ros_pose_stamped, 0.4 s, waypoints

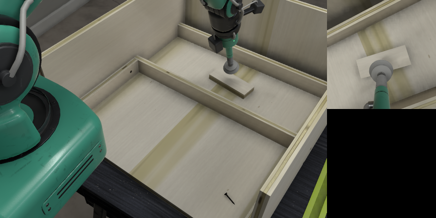R 668 -91 96, 36 -4 -93, -45 -88 -13, 40. Camera -93 -325 737, 59 36 -72, 50 -86 -1
pose: {position: {x: 0.6682, y: -0.0907, z: 0.0962}, orientation: {x: -0.953, y: 0.240, z: -0.182, w: 0.024}}
gripper: {position: 0.0400}

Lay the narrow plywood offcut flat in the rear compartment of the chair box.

pose: {position: {x: 0.6275, y: -0.0824, z: 0.1771}, orientation: {x: -0.925, y: 0.232, z: -0.301, w: 0.030}}
